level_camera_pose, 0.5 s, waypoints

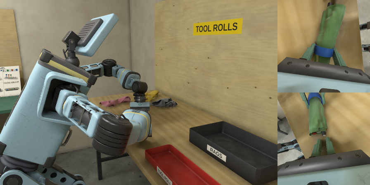R -3 481 1017, 3 70 71, 100 0 -3, 17. L -3 473 1187, -1 94 -34, -100 0 3, 56. Base. Camera 501, -1 24 97, 100 2 0
R499620504503570571600500497017 L499618547499594466400500503056 B500500500

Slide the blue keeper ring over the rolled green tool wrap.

R497621503503566575600500495010 L499618547499594465400500503051
